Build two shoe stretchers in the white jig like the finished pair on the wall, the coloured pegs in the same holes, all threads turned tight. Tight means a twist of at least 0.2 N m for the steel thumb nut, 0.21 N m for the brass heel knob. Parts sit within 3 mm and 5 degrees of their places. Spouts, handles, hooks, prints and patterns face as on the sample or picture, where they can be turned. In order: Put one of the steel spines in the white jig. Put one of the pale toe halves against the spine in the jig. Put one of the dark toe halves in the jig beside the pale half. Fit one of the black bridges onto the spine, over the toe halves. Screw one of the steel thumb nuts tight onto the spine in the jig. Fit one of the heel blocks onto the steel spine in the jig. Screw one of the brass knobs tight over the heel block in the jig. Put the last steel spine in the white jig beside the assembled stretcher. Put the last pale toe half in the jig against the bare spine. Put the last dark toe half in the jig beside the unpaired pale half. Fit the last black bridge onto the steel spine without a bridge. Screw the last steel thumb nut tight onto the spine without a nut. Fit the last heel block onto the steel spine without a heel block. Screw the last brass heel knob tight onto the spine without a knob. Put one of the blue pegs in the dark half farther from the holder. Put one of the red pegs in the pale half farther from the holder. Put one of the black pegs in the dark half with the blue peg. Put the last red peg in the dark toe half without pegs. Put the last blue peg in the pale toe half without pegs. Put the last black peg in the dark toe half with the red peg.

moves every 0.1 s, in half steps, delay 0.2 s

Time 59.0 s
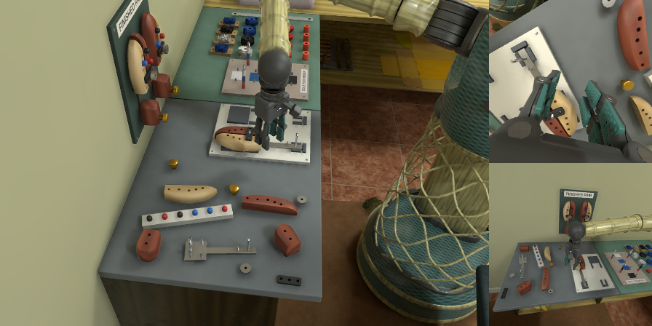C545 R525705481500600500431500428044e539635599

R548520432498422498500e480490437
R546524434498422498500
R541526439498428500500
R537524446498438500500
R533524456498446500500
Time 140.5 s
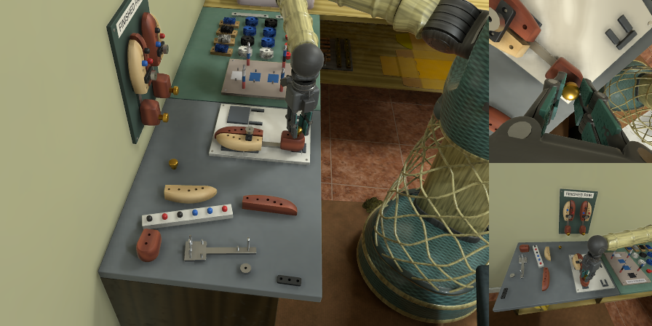C545 R546710500500600500594500533025e550646619

hold
hold
hold
hold
R502500498500482500500
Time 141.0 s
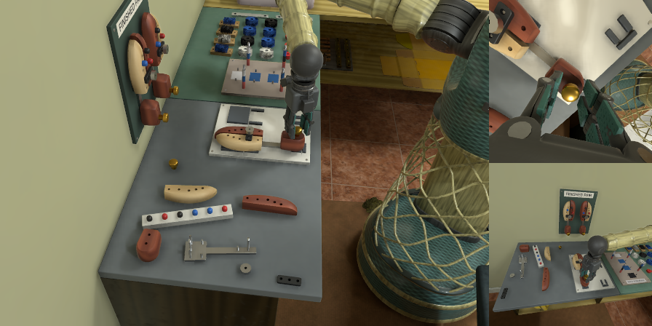C545 R546711500500600500595500533037e551646620

R502500498500456500500
R502502498500428500500
R502502498500410500500
R502500500500402500500
R502500500500400500500
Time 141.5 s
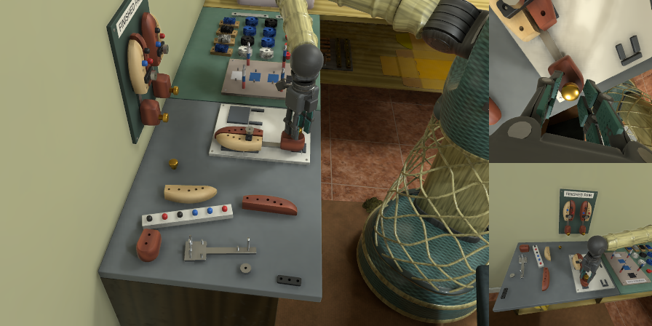C545 R546711500500600500574500567037e550646619

R502500498500400500500
R502500498500398500500
R502500498500398502500
R502500500500400502500
R502500500500400500500
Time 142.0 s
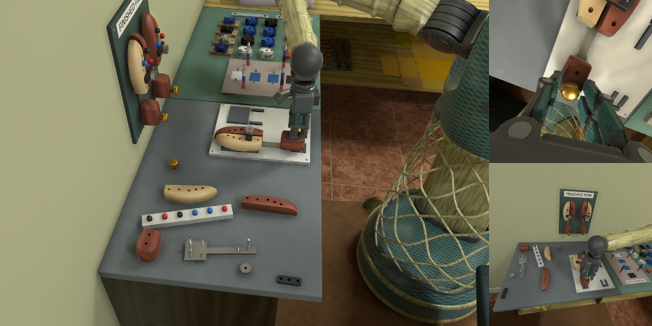C545 R546711500500600500479500598037e550645619

R502502500500400500500
R502502498500400500500
R502500498500398500500
R502500498500398500500
R502500498500400500500
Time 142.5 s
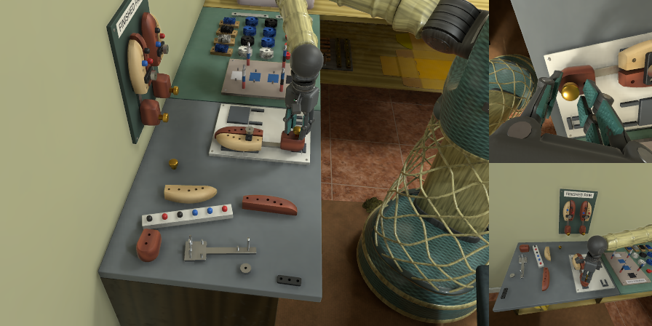C545 R546711500500600500413500549037e550645619

R502500500500400500500
R502500500498398500500
R502500500498398500500
R502500498500400502500
R502500498500400502500
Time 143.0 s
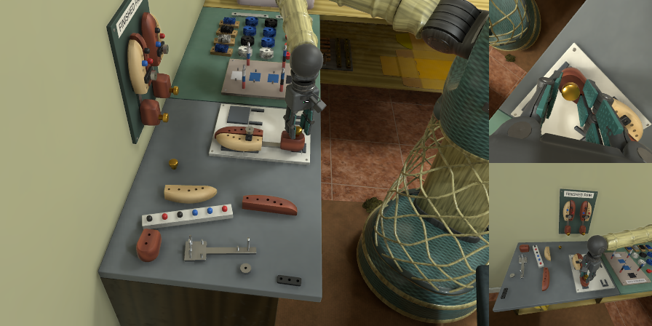C545 R546711500500600500414500448037e550646619

R502500498500400500500
R502500498500400500500
R502500498500400500500
R502500500500400500500
R500500500500398500500
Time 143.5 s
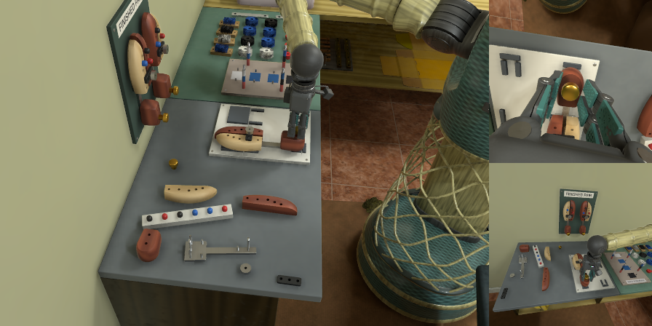C545 R546711500500600500492500400037e550645619

R502500500498398500500
R502500498498398500500
R502502498500400500500
R502500498500404500500
R502500498500422500500
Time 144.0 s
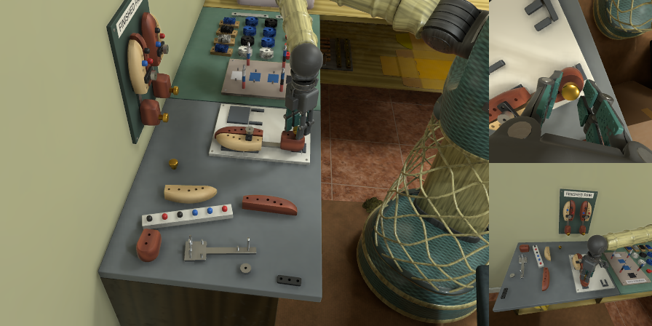C545 R546710500500600500577500436037e550645619

R502500500500444502463
R502502500500470502500
hold
hold
R502502500500506500500
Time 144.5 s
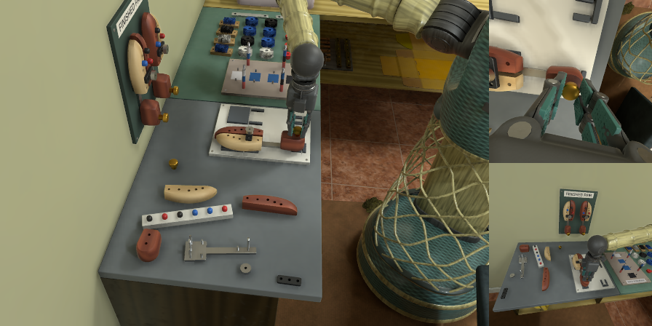C545 R546710500500600500597500475025e550645619

R502504500500530500500
R502506500500556500500
R502506500500580500500
R502506498500594500500
R502506498500602500500
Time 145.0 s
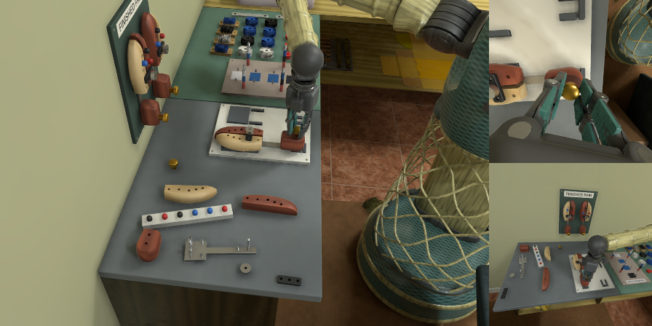C545 R546710500500600500581500441025e550645619

R502506500500604500500
R502506500500602500500
R502506500500602500500
R502506498500604498500
R502506498500602498500
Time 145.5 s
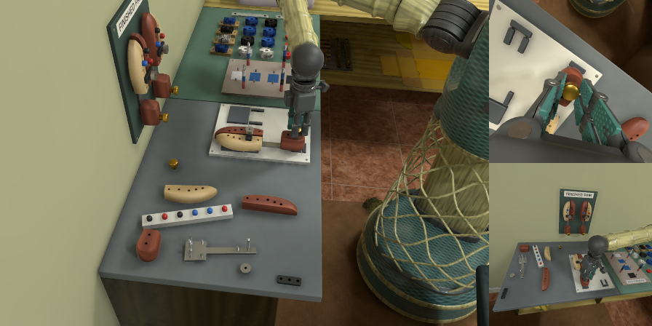C545 R546710500500600500500500400025e550645619

R502506498500602500500
R502506498502604500500
R502506498502604500500
R502506500500602500500
R502506500500602500500
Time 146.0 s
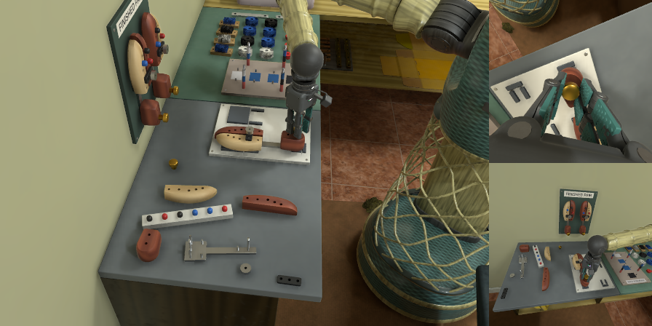C545 R546710500500600500418500443025e550645619

R502506500502602498500
R500506498502602498500
R500506498500602500500
R502506498500602500500
R502506500500604500500
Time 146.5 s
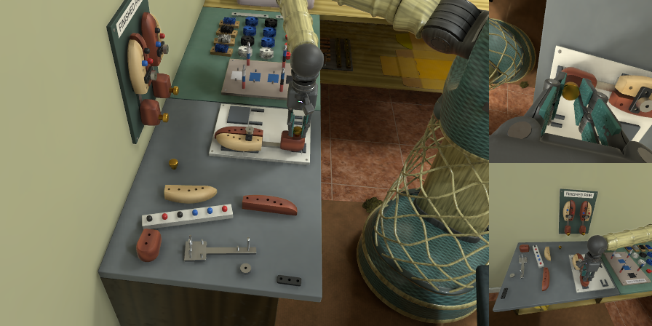C545 R546710500500600500406500533025e550645619

R502506500500604500500
R502506500500602500500
R502506500500602498500
R500506500500602498500
R502506500502602500500e501518506
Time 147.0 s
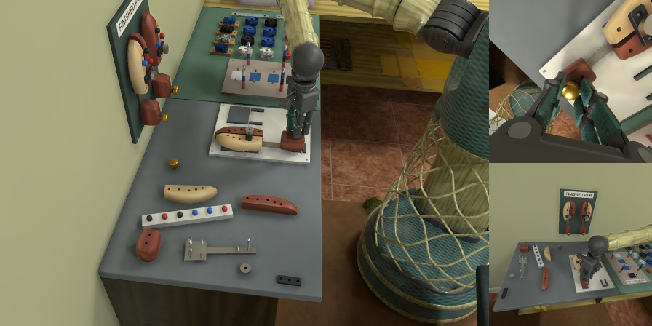C545 R546711500500600500473500596025e550645619

R502506500502604500500
R502506500500604500500
R502506500500604500500
R502506500500602500500
R502506498502590500500
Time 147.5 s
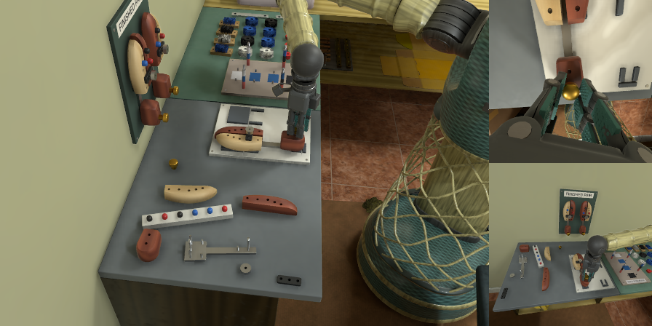C545 R546711500500600500563501578025e550646619

R502506500500572500500
R502506500500548500500
hold
hold
R502506500500502500500
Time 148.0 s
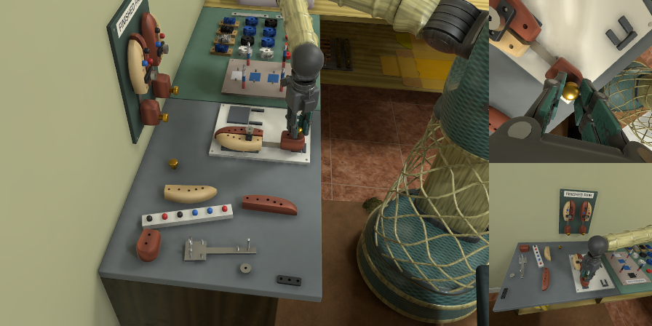C545 R546711500500600500594500533025e550646619

hold
hold
R502506498500500498512
hold
R502506500500500500500
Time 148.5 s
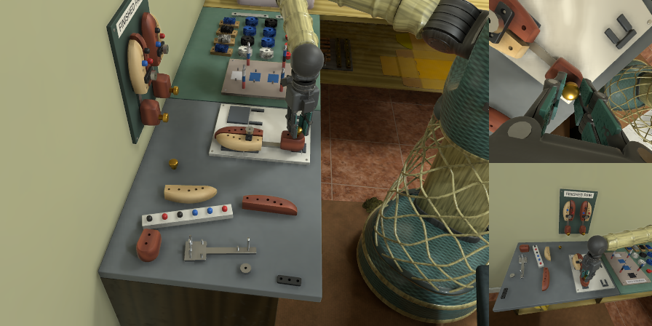C545 R546711500500600500595500532025e550646619

hold
R502498498500486500500
R503498496500462500500
R502500498500436500500
R502500500500414500500
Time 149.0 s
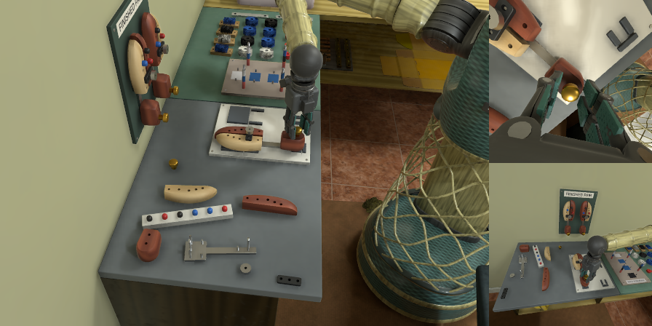C545 R546711500500600500590500544037e550646619

R502500500500402500500
R502500498500398502500
R502500498498400502500
R502500498500398500500
R502500500500398500500
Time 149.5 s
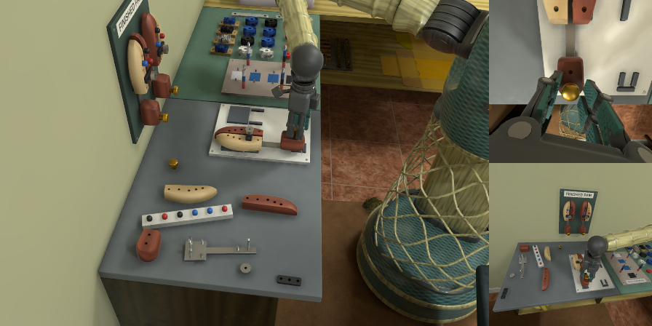C545 R546711500500600500531500595037e550645619

R502500498500398500500
R502502498500398500500
R502502500500398500500
R502500500500398500500
R502500500500398500500
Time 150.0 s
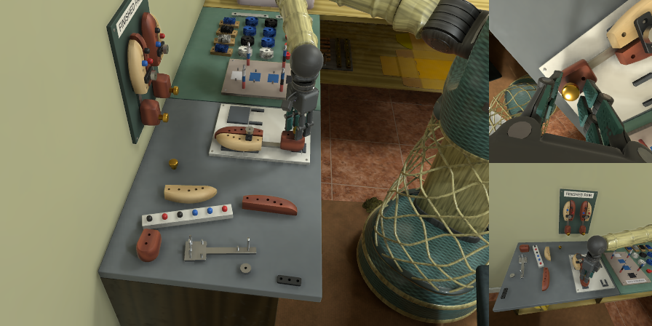C545 R546711500500600500432500573037e550646619

R502500498500398500500
R502500498500398500500
R502500498498398500500
R502500500498398500500
R502500500500398502500
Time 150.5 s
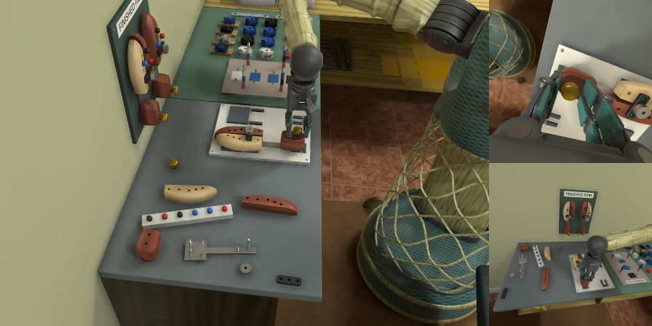C545 R546711500501600500401501486037e550645619

R502500498500398502500
R502500498500398500500
R502500498500400500500
R502500498500414500500
R502500500500434500463
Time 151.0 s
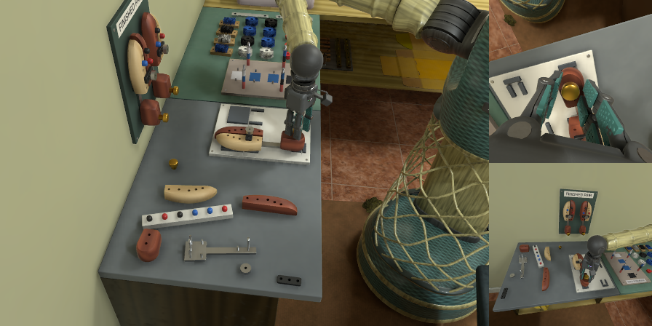C545 R546711500500600500446500416037e550645619

R502500500500460500500
hold
hold
hold
R502502498500518500500
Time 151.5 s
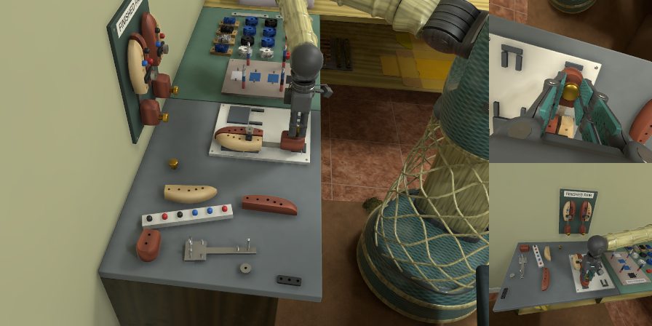C545 R546711500500600500485500401025e550645619

R502504498500544500500
R502504498500570500500
R502506498500590500500
R502506498500600500500
R502506498500604500500
